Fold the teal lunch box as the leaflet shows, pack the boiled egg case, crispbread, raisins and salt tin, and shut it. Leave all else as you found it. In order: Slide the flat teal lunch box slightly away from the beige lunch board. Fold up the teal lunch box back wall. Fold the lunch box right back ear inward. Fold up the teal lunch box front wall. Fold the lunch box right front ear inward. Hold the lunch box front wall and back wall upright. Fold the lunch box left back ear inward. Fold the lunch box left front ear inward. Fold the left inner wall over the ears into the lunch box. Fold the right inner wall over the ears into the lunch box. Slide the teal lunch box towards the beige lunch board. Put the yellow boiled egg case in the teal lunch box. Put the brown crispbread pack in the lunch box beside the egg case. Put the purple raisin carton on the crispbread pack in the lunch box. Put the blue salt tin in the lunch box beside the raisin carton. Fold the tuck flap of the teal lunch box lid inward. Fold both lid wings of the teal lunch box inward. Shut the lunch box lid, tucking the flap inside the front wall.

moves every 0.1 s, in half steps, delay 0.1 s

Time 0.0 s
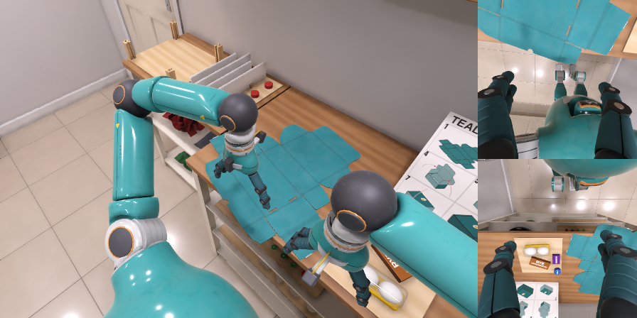C550 R535632297500600500426500567126t500425646i512574647m488574647e588598251 L496643351500600500574500433126t500575645i512426647m488426647e434604387

hold
R500496500e504502507 L500496500e504504504
R499484499e508502520 L499484499e514506512
R499470499501500499500e507494526 L499470499e518500514
R499458499e503484524 L499458499501500499500e518490511
R499448499e499476523 L499448499e520482507
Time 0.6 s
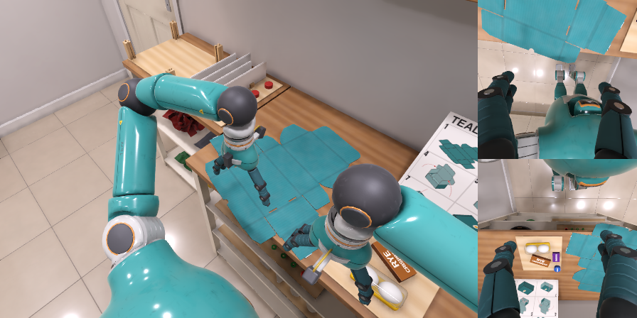C550 R535627296501600501426500567126t500425646i512574647m488574647e589598254 L496638351500600501574500433126t500575645i512426647m488426647e436604389

R499448499e498470515 L500448497e515476502
R499452499501500499500e497468508 L500452497e510470499
R499456499e496466504 L499456499501500499500e503468497
R499458499e494464497 L499458499e500466494
R499460499e493464495 L499460499e499466493
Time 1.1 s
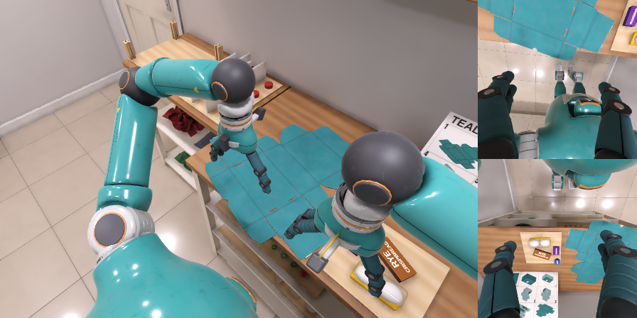C550 R534613296502600502426500567126t500425646i512574647m488574647e589589257 L495624350502600502574500433126t500575645i512426647m488426647e440597389

R499462499e493466495 L499462499e499468493
R499460499e490464492 L500460500e496464490
R500462500e491466490 L500462500e495466488
R500464500e489470491 L500464500e496472487
R503468503e486472488 L501468501e495474486
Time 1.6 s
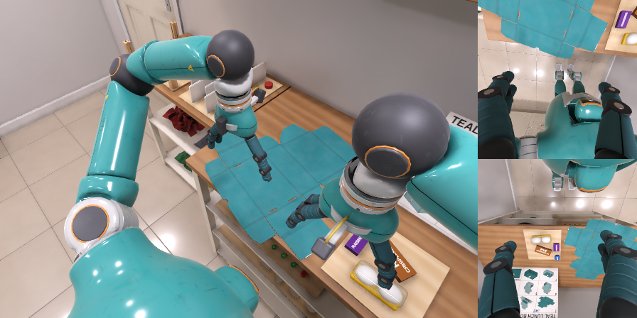C550 R534602295502600501426500567126t500425646i512574647m488574647e586580256 L495613350501600502574500433126t500575645i512426647m488426647e439587386

R504478504499500501500e488480487 L504480504499500501500e494482484
R507494507497500503500e492492488 L505498506497500503500e499498490
R507504507 L505506506e503508497
L503508503499500501500
hold
